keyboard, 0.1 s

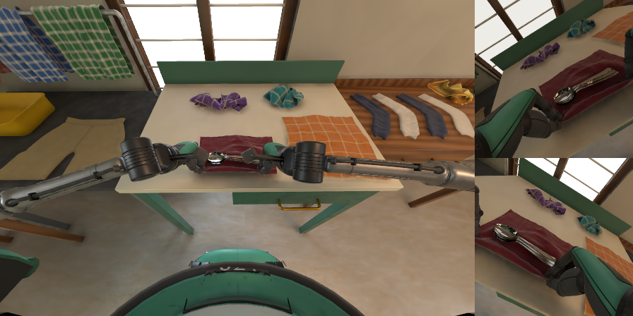R 80 422 261, -17 99 -1, 2 1 100, 0, tips 16 40 125, 25 49 125, 3 47 126, -10 43 56, -22 42 51. L -118 420 264, 18 98 -2, -3 -1 -100, 0, tips 14 -38 125, 24 -49 125, 7 -50 127, -10 -43 56, -22 -42 51. Base. Head 0 48. Camera 1303, 0 81 58, 100 0 0

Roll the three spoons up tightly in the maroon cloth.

R> f3 s1 L> f2
